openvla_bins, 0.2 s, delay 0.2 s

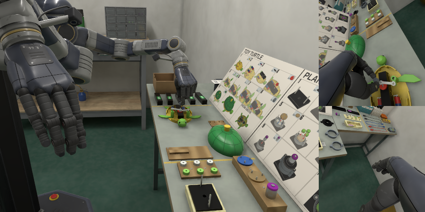R -163 37 396, -3 92 38, 70 29 -65, 96, tips 15 -12 123, 21 106 124, 4 106 125, -13 107 122, -28 104 102. L 90 -19 990, -3 92 39, -32 -37 87, 1, tips 15 -35 124, 16 -58 126, 7 -44 67, -10 -42 59, -22 -40 54. Camera 436, 3 -92 -38

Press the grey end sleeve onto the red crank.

128 128 128 128 128 128 255 128 128 128 128 128 128 128 128 128 128 128 128 128 128 128 128 134 131 128 130 129 0 128 128 128 128 128 128 128 128 128 128 128 128 128 128 128
